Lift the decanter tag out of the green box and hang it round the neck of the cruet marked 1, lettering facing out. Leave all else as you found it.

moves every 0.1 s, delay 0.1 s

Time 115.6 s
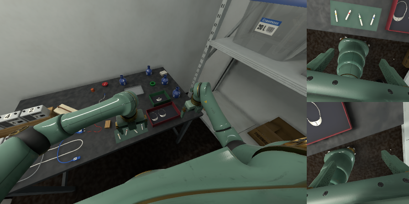C550 R559643343500600500595500530110e582608276 L476625308500600500596500528110e410576277

hold
B502498504
B506494513
B511489526
B517484538
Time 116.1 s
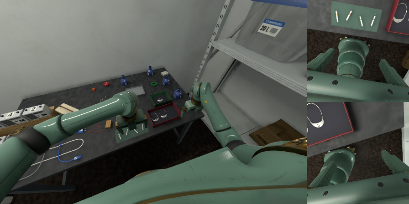C550 R559642343500600501595500530110e582608277 L476625308500600500596500528110e411576278

B523480549
R500500501 L500500501 B527477557
B529475562
B529474563
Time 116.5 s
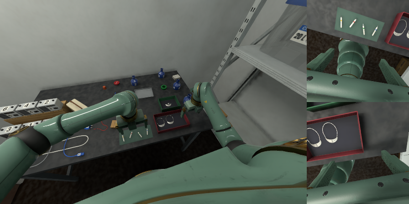C550 R559643343500600500595500530110e582608276 L476625308500600499596500528110e410576277

B529474562
B527476557
B523479550
B518483541
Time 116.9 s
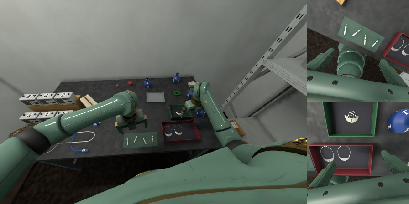C550 R559643342500600500595500530110e582608276 L476625308500600499596500528110e410576276

B513488529
B507494515
hold
hold
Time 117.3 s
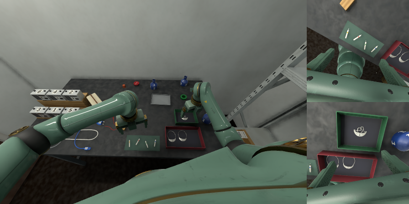C550 R559643343500600500595500530110e582608276 L476625308500600499596500528110e410576277

hold
hold
hold
hold
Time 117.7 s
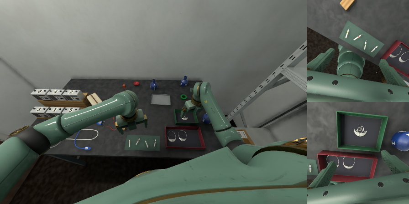C550 R559643343500600500595500530110e582608276 L476625308500600499596500528110e410576277

hold
R503513508500508500473
R506527517500516500460
R506534520500519500500
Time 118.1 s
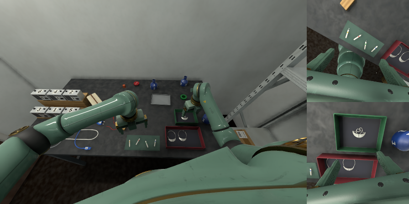C550 R560648346499600500598501519070e575610277 L476625308500600500596500528110e410576277

R506533520500519499500e466503509
R506533520500519499500e463500513
R505531518501517499500e465497515
R502520511501511500500e478498509
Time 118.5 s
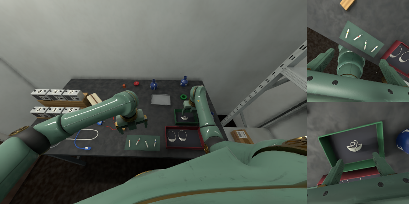C550 R562662355499600499600500493070e561610283 L476625308500600500596500528110e410576277

R501507504
R501500500501501499500
hold
hold
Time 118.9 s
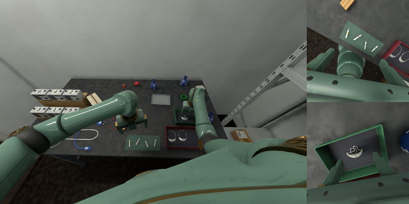C550 R562663356500600500599500488070e559609283 L476625308500600500596500528110e410576277

R497513500500498500497
R494524501500496500496e482498503
R493525500
R495519500500498500500
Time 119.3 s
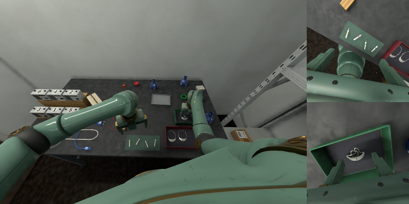C550 R561672356500600500600500492066e554609284 L476625308500600500596500528110e411576277

R498516499
R500512500
R500506500
hold
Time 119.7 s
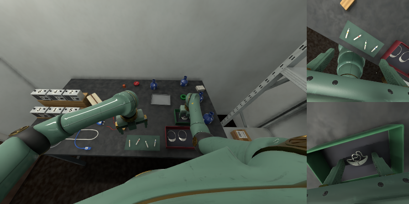C550 R560675357500600500600500493066e553608286 L476625308500600500596500528110e411576277

hold
hold
R500503499500500500497
hold
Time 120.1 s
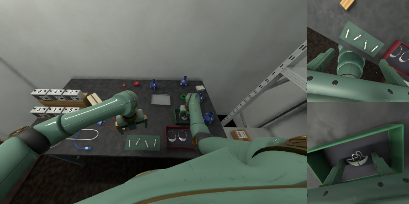C550 R560675357500600500600500493063e553609285 L476625308500600500596500528110e411576277

R500502499500500500497
hold
R500502500499500500497
hold
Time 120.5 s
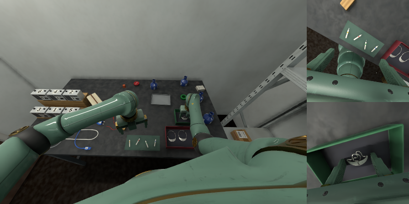C550 R560675356500600500600500493057e553609285 L476625308500600500596500528110e411576277

R500502500500500500497
hold
R500502500500500500497
hold
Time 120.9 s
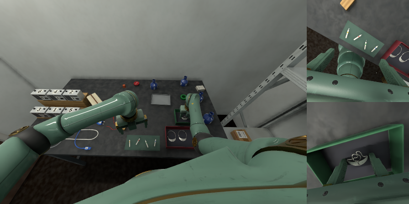C550 R560675356500600501600500493052e553609285 L476625308500600500596500528110e411576277

R500502499499500500497
hold
R500502499500500500497
hold
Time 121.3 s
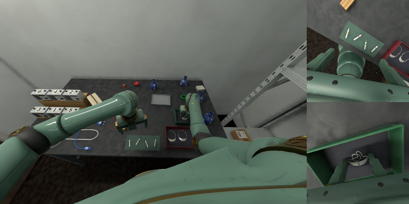C550 R560675356500600501600500493049e553609285 L476625308500600500596500528110e411576277

R500502499500500500497
hold
hold
R500491499499500500497
R500479500500500500500
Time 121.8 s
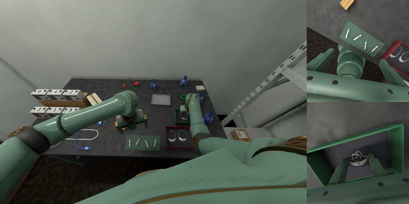C550 R560674356500600500600500493049e553609285 L476625308500600499596500528110e410576277

R501468501502499500500
R502464499504498500500e509505490
R503460499508497500500e512507485
R506457499511496499500e512507482
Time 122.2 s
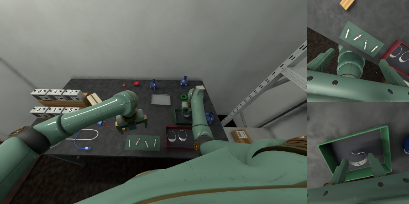C550 R561659356500600507600500495049e556611280 L476625308500600499596500528110e411576277

R511456499514494500500e513507481
R516457498515493500500e515506481
R525460497516493500500e517505480
R533465496516494501500e516504480
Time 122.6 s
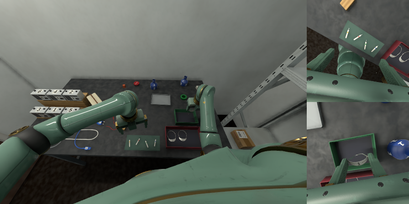C550 R570640355498595531600500505049e561613272 L476625308500600499596500528110e410576277

R540473494517494502500e507504481
R545480494517493502500e492504486
R548488493517493501500e482502494
R547494493516494501500e482500503
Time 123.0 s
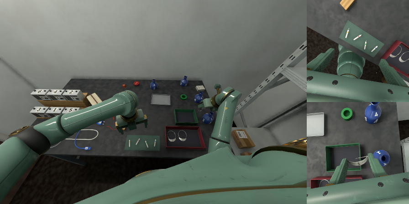C550 R586633353492586550599501514049e560615266 L476625308500600500596500528110e410576277

R543498493514495502500e486498510
R537500494512496502500e486495520
R526501496509497501500e487494522
R516501497506498501500e491495518
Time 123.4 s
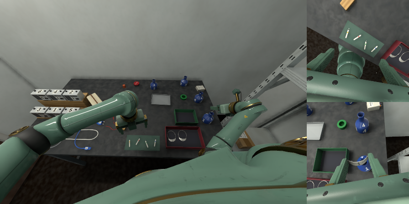C550 R601633350486576564598500521049e555613273 L476625308500600500596500528110e410576277

R508500499
R503500500
hold
hold
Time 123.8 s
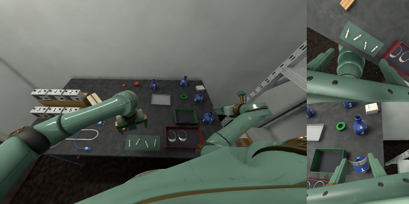C550 R603633350485574565598500521049e554612275 L476625308500600500596500528110e410576277

hold
hold
hold
hold
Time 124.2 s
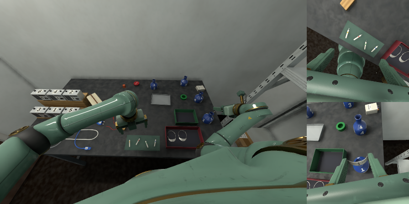C550 R603633350486574565598500521049e554612275 L476625308500600500596500528110e410576277

R495504510e488494515
R491509520e478488528
R491516521e477486529
R494520514e482488522
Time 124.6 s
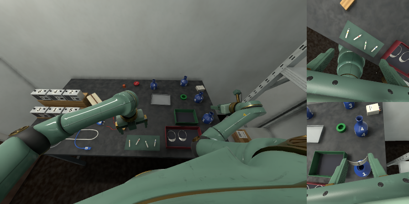C550 R601637356486574565598500521049e548609284 L476625308500600499596500528110e411576277

R498521505e486490515
R500519498e490492511
R502514491e491494507
R503508486500501499500e493496504
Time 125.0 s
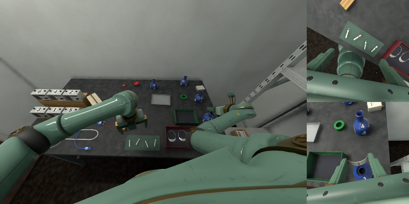C550 R601645357486574565598500521049e544605289 L476625308500600500596500528110e410576277

R504504483e494498502
R504504481500500500500e496498502
R503506481e497498502
R504509482e498498503
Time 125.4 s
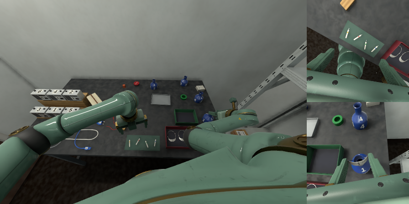C550 R602647349486574566598500521049e542604290 L476625308500600500596500528110e410576277

R503515484e499497505
R503520487e500496507
R502523491e502495509
R501524493e503494510
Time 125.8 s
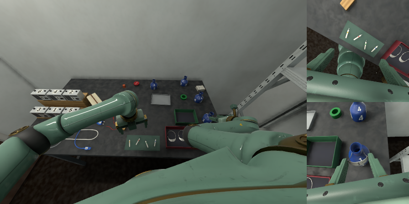C550 R603657343486574566598500521049e542603293 L476625308500600500596500528110e410576277

R501522496e504493511
R501520497e505493511
R500517499e505493512
R499515500e505493511
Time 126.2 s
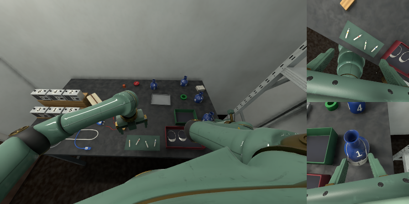C550 R604664342486574566598500521049e544600297 L476625308500600500596500528110e410576277

R500508500e504495507
R500502499
hold
R500500499
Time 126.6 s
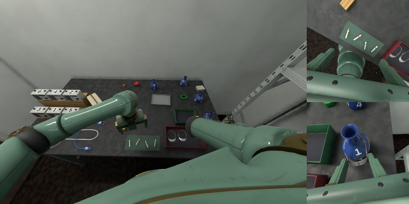C550 R604667342486574565598500521049e545599299 L476625308500600500596500528110e410576277

R500500500500500500515
hold
hold
hold
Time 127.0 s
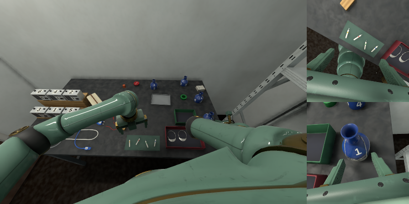C550 R604667342486574565598500521064e545599299 L476625308500600499596500528110e410576277

hold
R501494495
R503485487
R504475480
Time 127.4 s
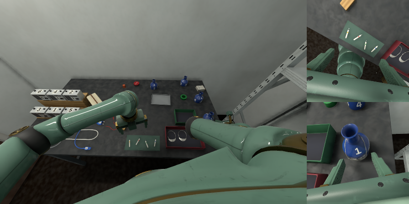C550 R605663339486575565598500521064e544599298 L476625308500600499596500528110e410576277

R504469477
R505464475
R506460474
R506457473501500501500
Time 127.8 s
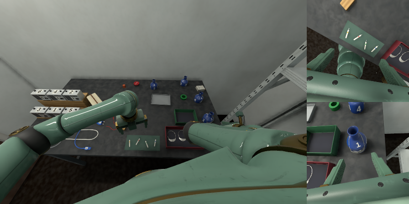C550 R606649330487575565598499521064e542603293 L476625308500600499596500528110e411576277

R506457472
R504468479
R502485491
hold
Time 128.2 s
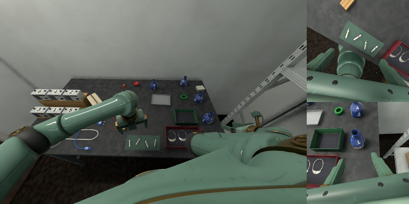C550 R608637321486574565598500521064e545608284 L476625308500600500596500528110e410576277

hold
hold
R500499499
hold
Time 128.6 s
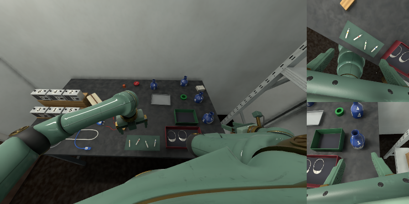C550 R608637321486574566598500521064e545608284 L476625308500600500596500528110e410576277

hold
hold
hold
hold
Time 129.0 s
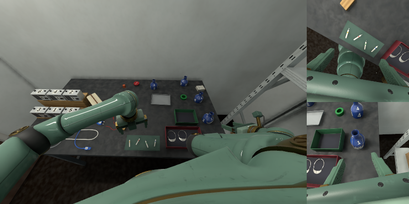C550 R608637321486574566598500521064e545608284 L476625308500600499596500528110e410576277

hold
hold
hold
hold
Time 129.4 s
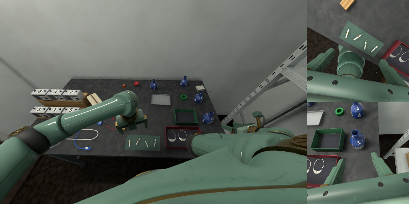C550 R608637321486574566598500521064e545608284 L476625308500600499596500528110e410576277

done
